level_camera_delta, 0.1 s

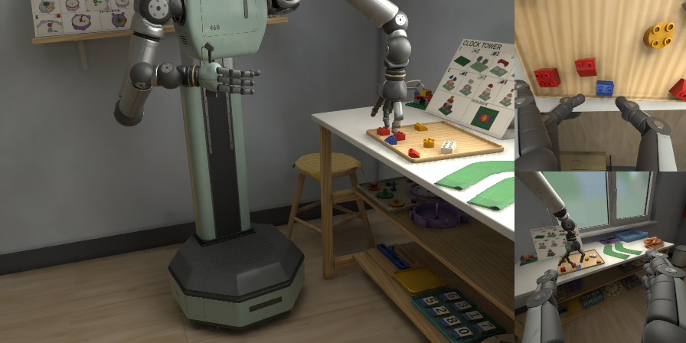R -30 233 1432, 99 7 -12, -12 2 -99, 126, tips 0 -75 145, 23 74 147, 0 74 147, -23 74 147. L 391 431 1561, -5 100 3, 12 4 -99, 45, tips 0 32 145, 23 -101 131, 0 -31 146, -23 -102 129. Base. Camera 1253, -2 34 94, 100 7 0

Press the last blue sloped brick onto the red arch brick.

R500500500500500500500 L500507496500500500496t500497500i500498498m500503500r500500501 B500500500
